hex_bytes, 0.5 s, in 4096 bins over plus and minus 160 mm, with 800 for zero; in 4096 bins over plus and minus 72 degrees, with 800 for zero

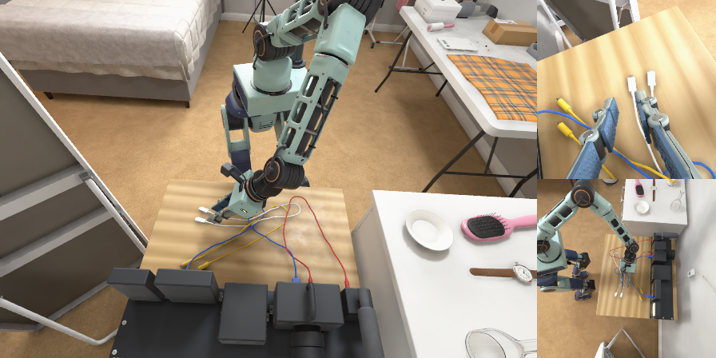R -112 643 370, -60 79 10, 16 -1 99, 26. Camera 735, 4 79 61, 100 -6 0

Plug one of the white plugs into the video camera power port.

86C86DA657AC7FB86FCF9
